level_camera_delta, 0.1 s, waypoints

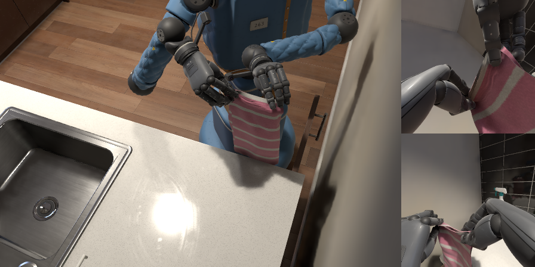R 24 638 548, 71 67 -21, -5 -25 -97, 0, tips 15 35 124, 24 49 124, 6 48 125, -13 48 120. L 126 645 518, 23 27 -94, 0 96 28, 0, tips 15 -36 125, 24 -50 125, 6 -51 125, -13 -48 121. Camera 1817, -7 82 56, 100 8 0

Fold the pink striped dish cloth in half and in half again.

R502499469497499500500t502516495i499494497m500496498r500499500 L502499473511502499500t503485495i499509497m500503498r500499501
